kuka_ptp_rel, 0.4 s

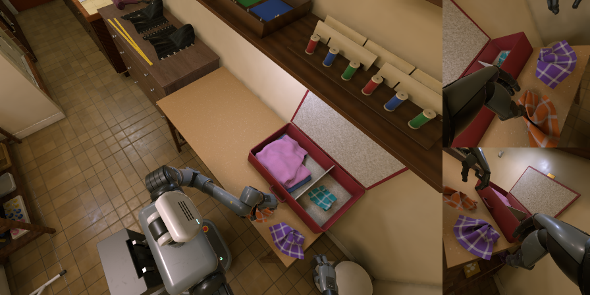R joints 2 99 -43 103 8 31 61, 495 -361 125, 25 28 -93, 64 67 37, 44, tips 17 17 124, 26 77 125, 6 77 125, -13 40 67. L joints 20 18 -52 121 6 -88 40, 455 -40 116, -2 0 -100, -91 42 1, 34, tips 17 -21 124, 26 -72 125, 6 -72 124, -13 -40 67. Torso joints 659. Base. Camera 132 -132 1218, 24 40 -88, 86 -51 0

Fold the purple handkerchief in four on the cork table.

R: PTP_REL {A1 7.23, A2 -11.83, A3 -6.40, A4 -17.42, A5 -7.44, A6 19.90, A7 -2.65}
L: PTP_REL {A1 2.01, A2 -2.96, A3 -3.31, A4 -7.16, A5 0.01, A6 5.22, A7 -0.83}
